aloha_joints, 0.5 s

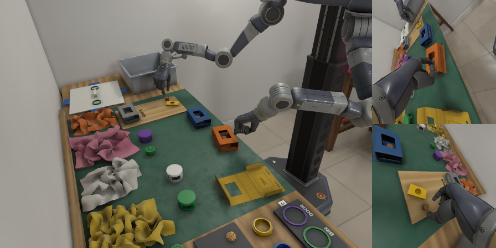R joints 37 49 8 49 30 -90 -77, 549 -463 884, 0 0 -100, 81 59 0, 20, tips 15 22 124, 15 71 126, 7 44 74, -9 41 66, -21 39 59. L joints 47 46 -74 89 64 -70 -60, 506 117 893, 25 9 -96, -10 99 7, 0, tips 33 -78 95, 28 -110 121, 5 -40 64, -10 -37 59, -22 -38 54. Torso joints 627. Base. Camera 1084 711 1523, -40 -73 -56, -85 52 -6
[0.813, 0.805, -1.292, 1.555, 1.117, -1.224, -1.040, 0.00, 0.033, -0.078, 0.095, 0.028, -0.110, 0.121, 0.005, -0.040, 0.064, -0.010, -0.037, 0.059, -0.022, -0.038, 0.054, 0.648, 0.851, 0.148, 0.857, 0.521, -1.565, -1.349, 0.21, 0.015, 0.022, 0.124, 0.015, 0.071, 0.126, 0.007, 0.044, 0.074, -0.009, 0.041, 0.066, -0.021, 0.039, 0.059, 0.627, 0.000, 0.000, 0.000]

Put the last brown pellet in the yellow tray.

[0.819, 0.802, -1.293, 1.556, 1.117, -1.224, -1.044, 0.00, 0.033, -0.078, 0.094, 0.029, -0.109, 0.122, 0.005, -0.041, 0.064, -0.010, -0.038, 0.059, -0.022, -0.038, 0.054, 0.645, 0.845, 0.148, 0.868, 0.521, -1.567, -1.344, 0.21, 0.015, 0.021, 0.124, 0.015, 0.071, 0.126, 0.007, 0.044, 0.074, -0.009, 0.041, 0.066, -0.021, 0.039, 0.059, 0.627, 0.000, 0.000, 0.000]
